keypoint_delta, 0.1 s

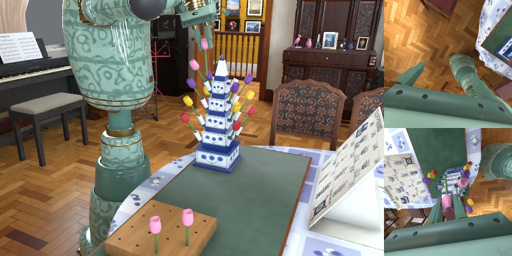R 46 114 1102, 25 97 -6, -88 25 40, 24. L 81 146 1627, 0 100 0, -14 0 -99, 110. Base. Camera 568, 0 34 94, 100 -1 0

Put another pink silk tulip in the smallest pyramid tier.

R503490557496500502501498487 L500500500500500500500500500 B500500500
